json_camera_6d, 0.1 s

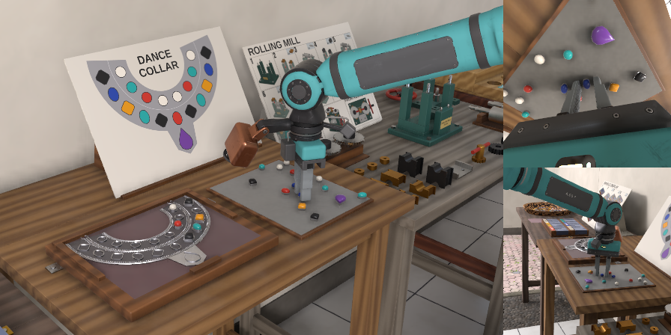R 103 47 1321, 0 90 43, 27 41 -87, 24. Camera 1450, 1 -90 -43
{"arm": {"position": [0.103, 0.047, 1.321], "rotation": [0.964, -0.110, 0.243, 0.267, 0.411, -0.872], "gripper": 0.024}}

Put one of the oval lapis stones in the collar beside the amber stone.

{"arm": {"position": [0.103, 0.047, 1.321], "rotation": [0.964, -0.109, 0.244, 0.267, 0.418, -0.868], "gripper": 0.001}}
